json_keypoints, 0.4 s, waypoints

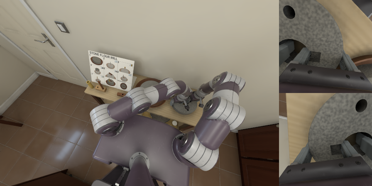R 476 -311 32, 0 1 -100, -43 90 0, 76. L 420 -187 30, -1 0 -100, -41 91 0, 77. Base. Head 17 62. Camera 3 16 867, 44 14 -88, 30 -95 0
{"right": {"points": [476.0, -311.4, 151.6, 497.0, -354.1, 31.4, 455.7, -267.3, 31.8]}, "left": {"points": [420.2, -186.5, 150.1, 399.9, -142.4, 30.2, 439.2, -230.7, 30.0]}, "base": [0.0, 0.0, 0.000], "head": [0.304, 1.085]}

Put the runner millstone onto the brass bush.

{"right": {"points": [475.9, -310.9, 189.0, 494.2, -351.0, 69.3, 458.2, -272.2, 68.7]}, "left": {"points": [422.8, -186.2, 187.0, 404.2, -145.9, 67.3, 440.1, -225.2, 66.7]}, "base": [-0.1, 0.1, 0.000]}
